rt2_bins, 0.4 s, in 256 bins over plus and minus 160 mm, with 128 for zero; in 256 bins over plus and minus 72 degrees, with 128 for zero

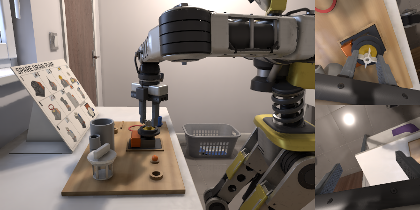R 298 -358 1060, 0 0 -100, 0 100 0, 110. L 411 85 897, 0 0 -100, -85 52 0, 37. Base. Camera 326 761 1130, 8 -96 -26, -100 -9 2

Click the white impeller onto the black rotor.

0 128 128 128 128 128 128 0 128 128 117 128 128 128 255 128 128 128
